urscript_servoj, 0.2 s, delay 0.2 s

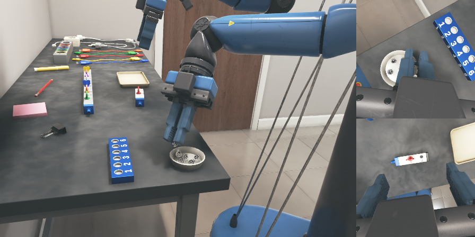R joints 0 0 112 1 -96 -4, 485 -214 915, 27 2 -96, 7 -100 0, 94. L joints -36 -2 85 -39 -88 98, 422 141 797, 32 54 -78, 85 -52 -1, 11. Torso joints 745. Camera 478 622 1049, -11 -91 -40, -99 10 6
servoj([0.0057, -0.0015, 1.9534, 0.0176, -1.6781, -0.0694]) # right
rq_move(0) # right
servoj([-0.6254, -0.0373, 1.4879, -0.6795, -1.5349, 1.7027]) # left
rq_move(226) # left
set_torso([0.745])

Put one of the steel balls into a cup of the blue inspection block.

servoj([-0.3534, 0.0171, 1.4545, -0.5987, -1.2380, 1.2597]) # left
rq_move(233) # left
